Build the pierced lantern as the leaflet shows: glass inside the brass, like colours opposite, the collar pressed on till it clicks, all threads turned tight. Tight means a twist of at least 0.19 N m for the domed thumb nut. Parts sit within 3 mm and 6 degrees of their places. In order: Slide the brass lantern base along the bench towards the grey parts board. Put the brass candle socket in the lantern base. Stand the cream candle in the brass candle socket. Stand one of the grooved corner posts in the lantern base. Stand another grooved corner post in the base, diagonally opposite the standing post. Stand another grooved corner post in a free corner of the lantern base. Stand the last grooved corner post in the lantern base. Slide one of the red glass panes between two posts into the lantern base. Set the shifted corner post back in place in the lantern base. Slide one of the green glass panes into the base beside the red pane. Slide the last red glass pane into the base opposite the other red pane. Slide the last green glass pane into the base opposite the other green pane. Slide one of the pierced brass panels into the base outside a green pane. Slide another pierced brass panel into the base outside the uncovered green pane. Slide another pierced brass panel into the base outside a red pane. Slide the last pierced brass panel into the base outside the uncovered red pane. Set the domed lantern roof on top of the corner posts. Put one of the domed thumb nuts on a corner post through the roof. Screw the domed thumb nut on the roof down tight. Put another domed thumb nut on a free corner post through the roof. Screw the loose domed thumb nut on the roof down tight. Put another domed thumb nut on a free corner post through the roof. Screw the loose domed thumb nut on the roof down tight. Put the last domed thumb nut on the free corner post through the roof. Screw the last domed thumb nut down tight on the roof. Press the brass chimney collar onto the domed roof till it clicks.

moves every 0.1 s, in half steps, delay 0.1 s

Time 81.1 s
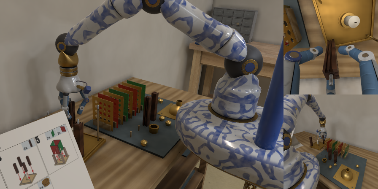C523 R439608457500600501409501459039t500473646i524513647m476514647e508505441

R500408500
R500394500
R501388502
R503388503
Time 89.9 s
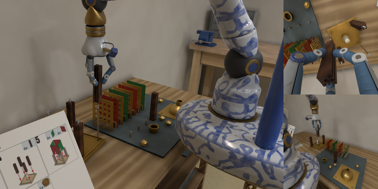C523 R465575445502600503403503477019t500481646i512507645m483509646e536477434

hold
R501500502
R501504502
R500508500500502500500
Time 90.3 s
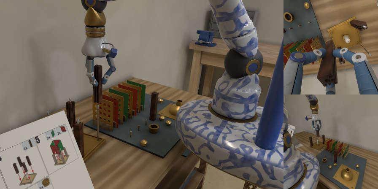C523 R465575445502600503403503478019t500481645i512507645m483509646e536477434

R502508499
R502508499502502499500
R500508500
R500508500500502500500
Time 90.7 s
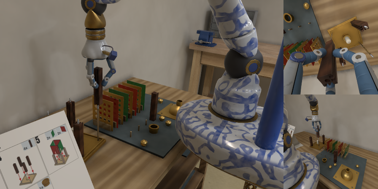C523 R465577445503600503402504479019t500481645i512507645m483509646e535478434

R500508500
R500510500
R500500500
R503498500t499510496i498498499
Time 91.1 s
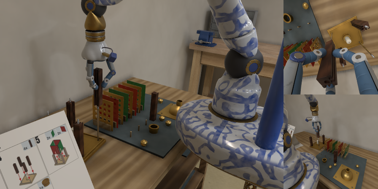C523 R465578445503600503402503480018t500481645i512507645m483509645e535478434

hold
hold
hold
hold
R501492502
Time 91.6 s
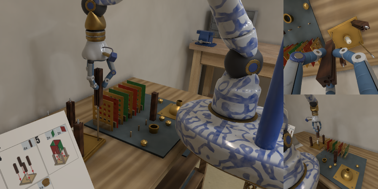C523 R465578445503600503402503480019t500481646i512506645m483509645e535478434

R501484502
R500486500
hold
hold
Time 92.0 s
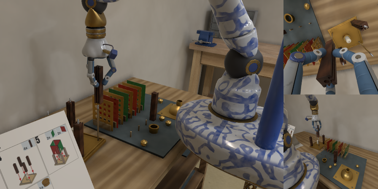C523 R465576445503600503402503480019t500481646i512506645m483509645e536477434

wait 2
R500502500
R497504500500502500500
R496506498
R496506498500502500500
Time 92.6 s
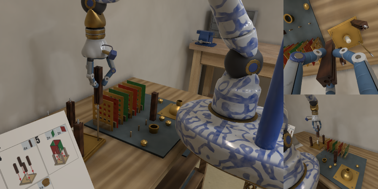C523 R465577445503600503402503480019t500481646i512506645m483509645e535478434

R499508498
R500508500501502502500
R501508502
R500508500
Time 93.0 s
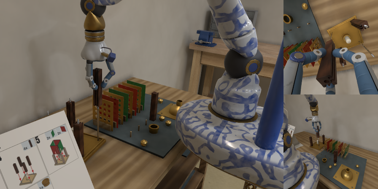C523 R465578445502600504402503482019t500481646i512506645m483509645e535478434

R497508500
R496510498
R496508498
R496508498
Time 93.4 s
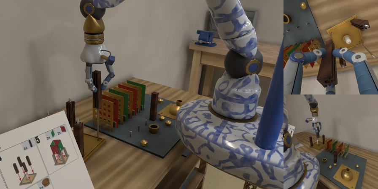C523 R464580445503600504402503482019t500481646i512506645m483509645e533479433

R496508498
R497510500498500501500
R498510501
R501508502
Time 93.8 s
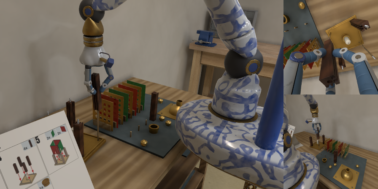C523 R464582445502600503402503482019t500481645i512506645m483509645e532480434

R500506500
hold
R500500500
hold
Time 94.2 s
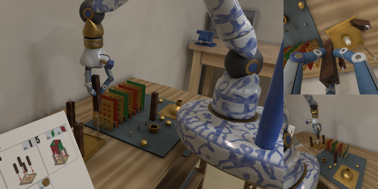C523 R464583445502600503402503482019t500481645i512506645m483509645e532480434

R500502500
R504510502
R508524504
R505540503
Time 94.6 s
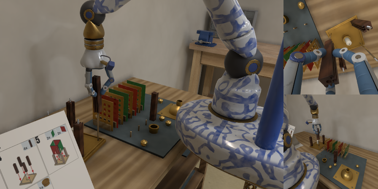C523 R464585445502600503402503482019t500481646i512506645m483509645e532480434

R503556500
R502568499
R502574499
R500572500
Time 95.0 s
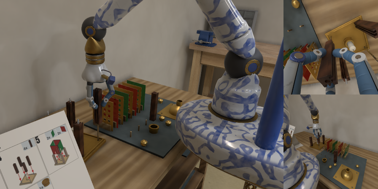C523 R465600445502600503402503482019t500481646i512506645m483509645e525485433

R499566498t499511495i498499499m510489494
R499552498
R499536498
R499518498
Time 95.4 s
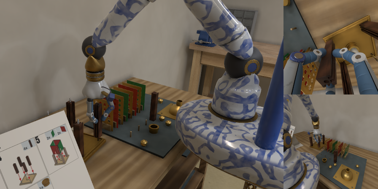C523 R465611445502600503402503482019t500481646i512506645m483509645e519491434

R499506498t499511495m511488493
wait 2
Rt499511495m511489494
R500500500
R501502502
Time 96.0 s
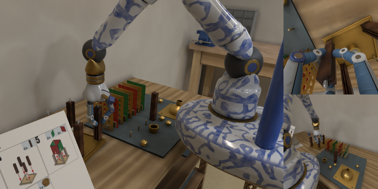C523 R465612445502600503402503482019t500481646i512506645m483508646e519491434

R501506502
R500506500
R500508500
R500508500
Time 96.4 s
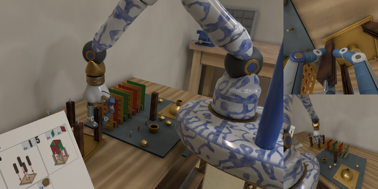C523 R465614445502600503402502482019t500481646i512506645m483509646e518492434

R500508500
R500506500
R500500500
hold
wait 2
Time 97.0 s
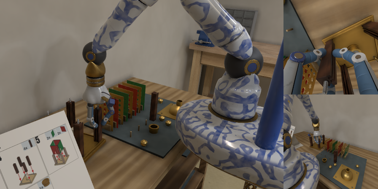C523 R465614445502600503402502482020t500480646i513506645m483509646e518492434

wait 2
Rt499508496i499499499m508492495
Rt500503499i500499500m503497499
Rt500499500i501500500m499500500
Rt500499500i501501500m499500500
Rt500498500i502501500m498501500
Rt500498500i502502500m498501500
Rt500494500i507504501m495503500
Rt500494500i509506501m495503500
Rt500496501i508505501
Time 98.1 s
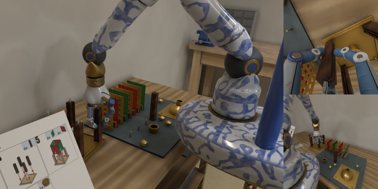C523 R465614445502600503402503482030t500475646i517509646m479512646e518492434

hold
hold
Ri501501500
R500496500m500501500
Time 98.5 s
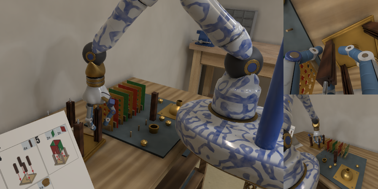C523 R465614445502600503402503482039t500472647i524513646m476513646e518492434

R500478500
R501458502
R501432502
R501412502
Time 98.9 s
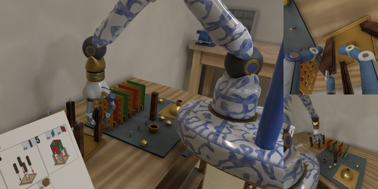C523 R465606445502600503402502482039t500472647i524514646m476514646e522488434

R511398504500498500500
R522394508500496500500
R544402516500492500500
R563416524499488498500
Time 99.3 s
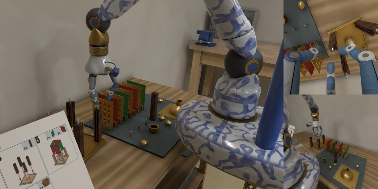C523 R470584447501600503402501479040t500472647i524514646m476514646e537477436

R581430530499486498500
R593444533500484497500
R599454533500484497500
R599458536499484498500
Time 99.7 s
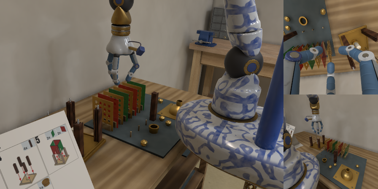C523 R488571454500600503405501468040t500472647i524514646m476514646e558468440

R598458542499482498500
R595456547499480498500
R583456562499478498500
R569458576497476497500
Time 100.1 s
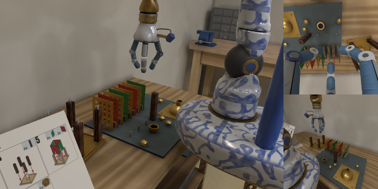C523 R507562464499600501411500454040t500472647i524514646m476514646e579466442

R551460592499474496500
R535468600500474497500
R524492604499474498500
R518520599499474498500
